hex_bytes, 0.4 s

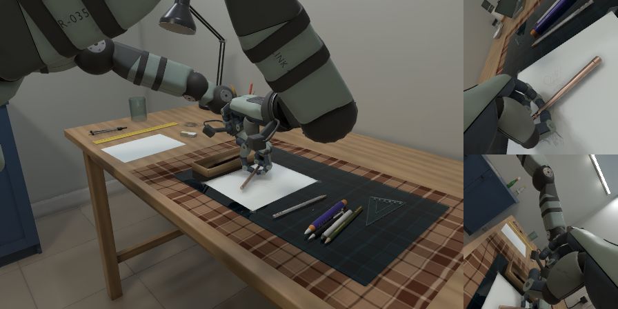R 3 208 606, -28 84 46, -54 -53 65, 9, tips 14 24 90, 14 55 92, 6 37 62, -8 34 55. L 59 366 790, 0 100 -1, -94 0 34, 0, tips 15 -29 90, 16 -44 92, 5 -37 53, -9 -36 47. Camera 376, 0 37 93, 100 1 0

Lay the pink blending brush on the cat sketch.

800801800800800800E098008008008008008008008008008008008007FD807825800800800FFF800800800800800800800800800800800800
